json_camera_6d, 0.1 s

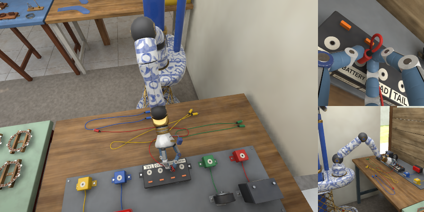R 48 268 637, 20 98 -5, -96 18 -20, 6, tips 0 -19 146, 7 5 145, -3 5 147. Base. Camera 764, -2 -52 -85
{"arm": {"position": [0.048, 0.268, 0.637], "rotation": [0.187, -0.087, -0.979, -0.963, 0.183, -0.200], "gripper": 0.006, "thumb": [0.000, -0.019, 0.146], "index": [0.007, 0.005, 0.145], "middle": [-0.003, 0.005, 0.147]}, "base": [0.000, 0.000, 0.000]}

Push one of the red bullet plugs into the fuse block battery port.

{"arm": {"position": [0.046, 0.271, 0.641], "rotation": [0.149, -0.064, -0.987, -0.965, 0.209, -0.159], "gripper": 0.041, "thumb": [0.000, 0.014, 0.124], "index": [-0.028, -0.016, 0.109], "middle": [0.033, -0.019, 0.105]}, "base": [0.000, 0.000, 0.000]}
